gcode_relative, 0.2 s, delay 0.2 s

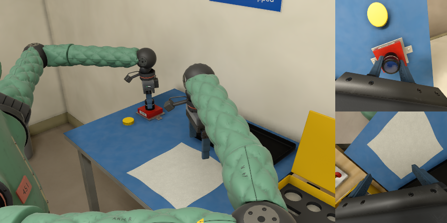R 639 55 162, 0 0 -100, 0 100 0, 110. L 580 573 55, 0 0 -100, 10 99 0, 41. Base. Camera 370 -763 739, 19 86 -48, 97 -23 -4

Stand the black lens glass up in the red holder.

T2 G91 G1 X0.0 Y0.0 Z0.0 A0.0 B0.0 C0.0 S72.5
